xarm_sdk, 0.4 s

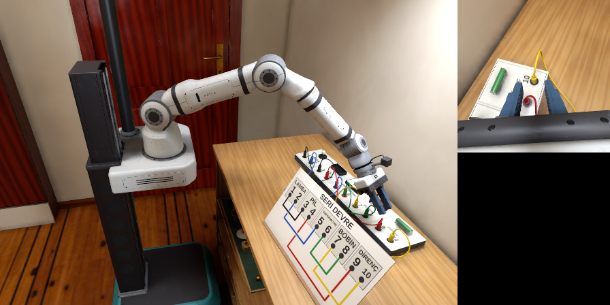R 748 -384 136, 31 -63 -71, -88 -47 3, 32. Base. Camera 85 -1037 817, 18 83 -53, 98 -20 2
arm.set_servo_cartesian([748.4, -384.1, 135.8, 177.5, -44.3, -60.0])
arm.set_gripper_position(251)
base.move(0.0, 0.0, 0.0)

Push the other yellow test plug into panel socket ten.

arm.set_servo_cartesian([744.7, -376.8, 173.0, 178.1, -45.3, -61.0])
base.move(0.2, 0.0, 0.0)
